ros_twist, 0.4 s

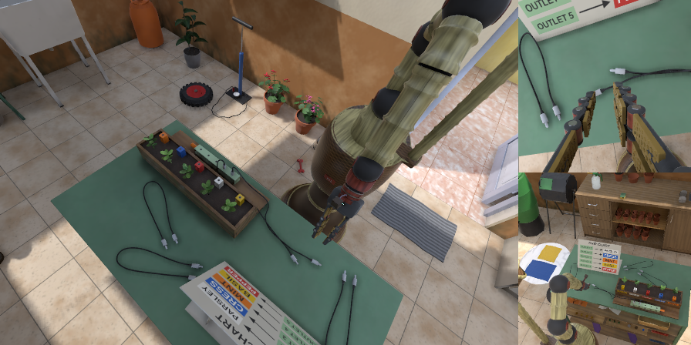R 518 149 139, 52 15 -84, -1 -98 -18, 26. Base. Camera 908 141 920, -43 -34 -84, -73 68 9

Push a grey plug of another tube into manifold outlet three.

twist: {linear: {x: 0.015, y: 0.236, z: -0.056}, angular: {x: -0.44, y: 0.82, z: 0.64}}
gripper: {position: 0.026}
cmd_vel: {linear: {x: 0.000, y: 0.000}, angular: {z: 0.000}}
